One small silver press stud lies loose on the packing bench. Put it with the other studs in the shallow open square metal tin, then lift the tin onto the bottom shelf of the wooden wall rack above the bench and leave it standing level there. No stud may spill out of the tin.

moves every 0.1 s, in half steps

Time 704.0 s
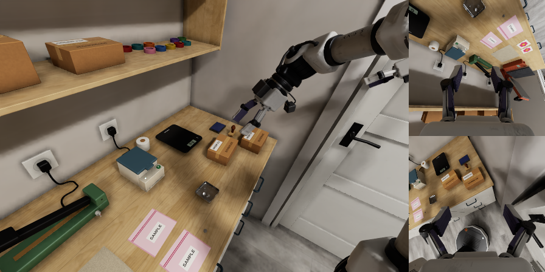C537 R662552419446573541578526557096e710495322 L535573360446583491516499401056e583495296

L484546461452542511500
L484548461452544505496
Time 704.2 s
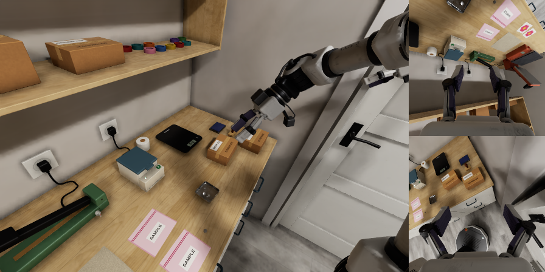C537 R662552419446573541578526557096e710495322 L534577357441579487505487401052e585496298

L484548461452544501500
L484546461452546496496
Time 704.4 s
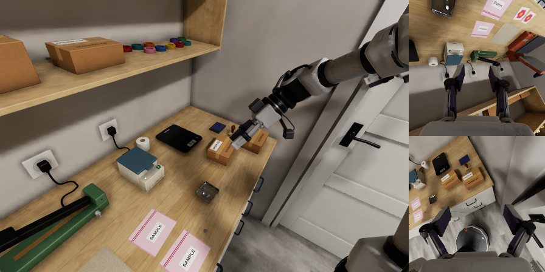C537 R662552419446573541578526557096e710495322 L532583353437575482486466407048e585497300

L485546463455546493500
L485546463455546488496
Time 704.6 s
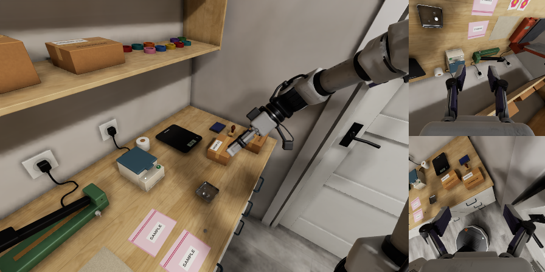C537 R662552419446573541578526557096e710495322 L530588349436574480470451418044e584498302

L487546464455546488500
L486548467456546487497
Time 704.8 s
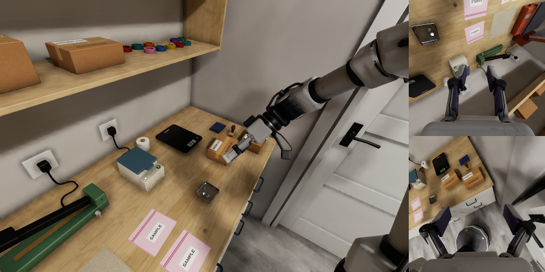C537 R662552419446573541578526557096e710495322 L529592347436573479459443428040e582498303

L486548467456546487500
L487546468457546485497
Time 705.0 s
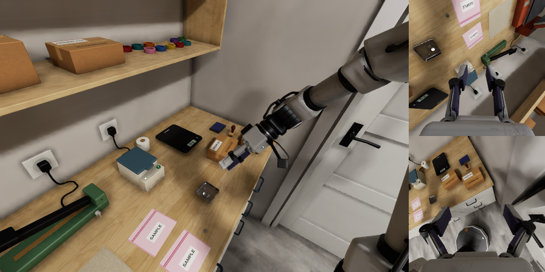C537 R662552419446573541578526557096e710495322 L527598342435573478443434451036e579499305

L488546470457548485500
L486548471457548485497
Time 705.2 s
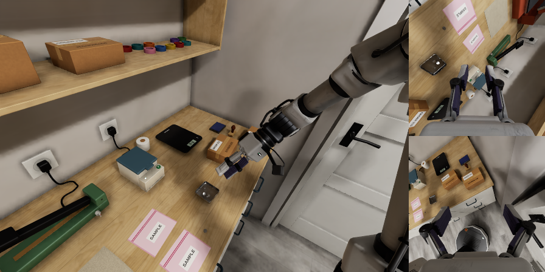C537 R662552419446573541578526557096e710495322 L526603340435573478432432472033e576500307

L487550473458548487500
L488550475458548487492
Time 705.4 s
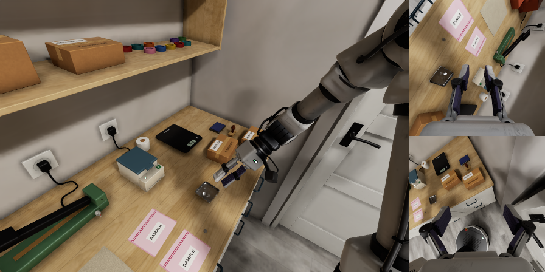C537 R662552419446573541578526557096e710495322 L525608337435573478426433494030e572501310

L488552475458550487500
L488554475457548485500
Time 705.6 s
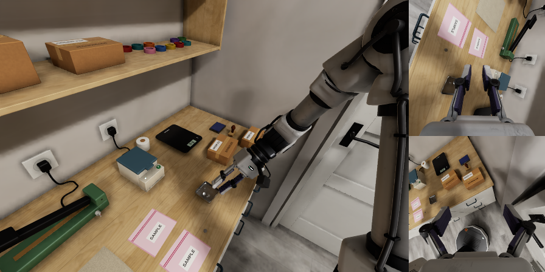C537 R662552419446573541578526557096e710495322 L524612335435573478424436512022e568503313

L489558477457548485500
L487562477457548485500
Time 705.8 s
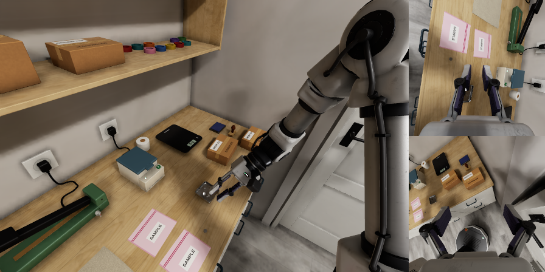C537 R662552419446573541578526557096e710495322 L522619332435573478426446539022e564506317

L488566479457548485500
R499498498 L488570479457546483500
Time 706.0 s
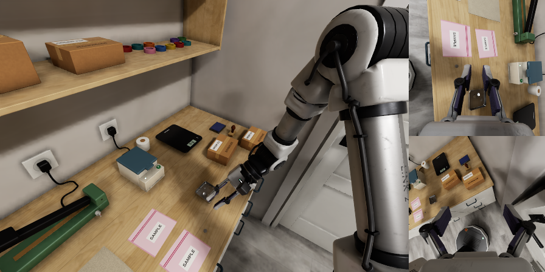C537 R662552419446573541578526557096e710495322 L521626330436573478431458559022e558511321

L489574481457544480500
L488576484462544476500
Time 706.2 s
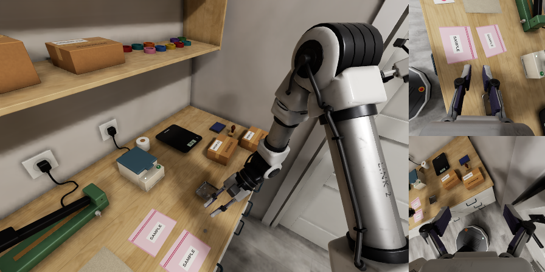C537 R662552419446573541578526557096e710495322 L520632329437574477437469572022e552517326

L490570487471538476500
L493560490478532477500
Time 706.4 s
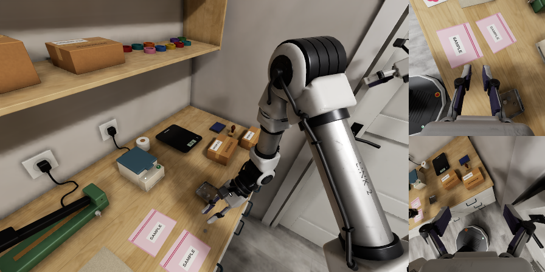C537 R661552419446573541578526557096e710495322 L518642328441577476449487585022e545522329

L495546494484524481500
L497532495489518485500
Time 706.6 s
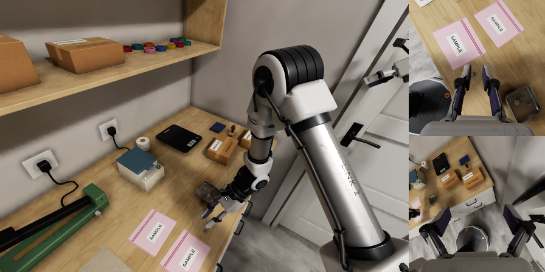C537 R661552419446573541578526557096e710495321 L518647327444580477457496590022e539526330

L498516496
L501504497499504498500
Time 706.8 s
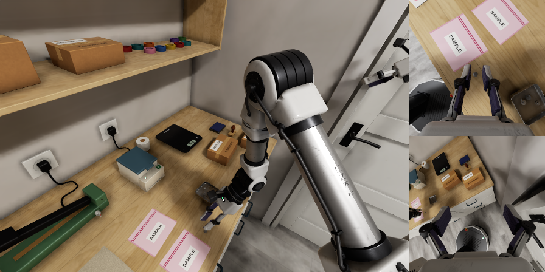C537 R661552419446573541578526557096e710495321 L517649327446581477460500592022e537528330

hold
L502498499500500500500
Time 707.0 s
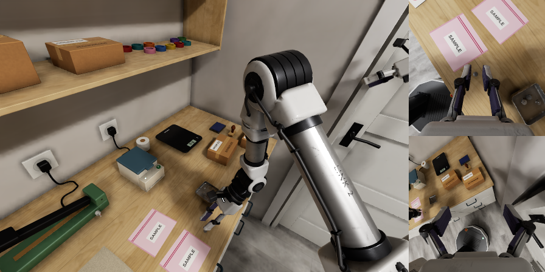C537 R661552419446573541578526557096e710495322 L517649327446581477461500592022e537528330

hold
hold
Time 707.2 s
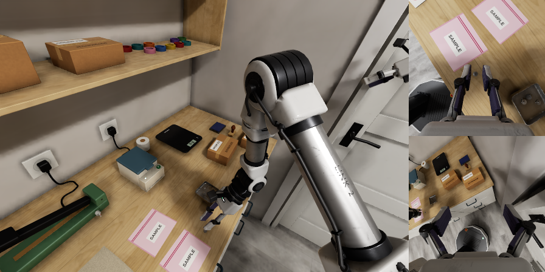C537 R661552419446573541578526557096e710495322 L518649327446581477461500592022e537528330

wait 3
L500498496
hold
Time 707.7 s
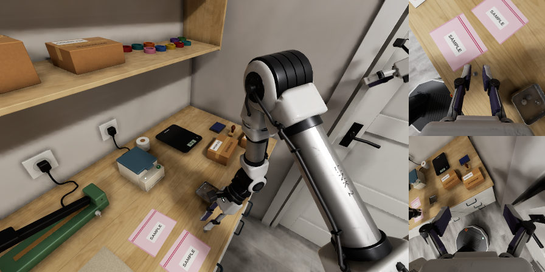C537 R661552419446573541578526557096e710495322 L517649327446581477461500592022e537528330

hold
L501498497
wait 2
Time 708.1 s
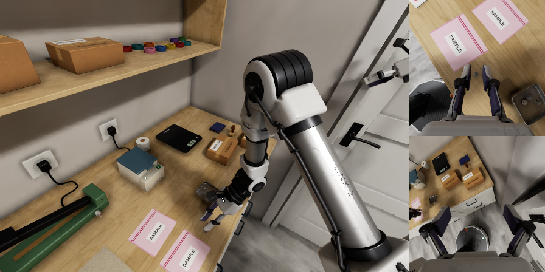C537 R661552419446573541578526557096e710495322 L517649327446581477461500592022e537528329

L501516497
L500536496
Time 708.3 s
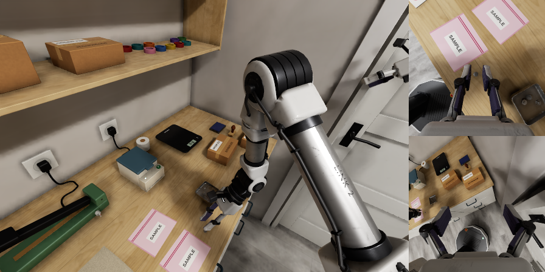C537 R661552419446573541578526557096e710495322 L517649327446581477461500592022e536529330

L500548496
L501546497
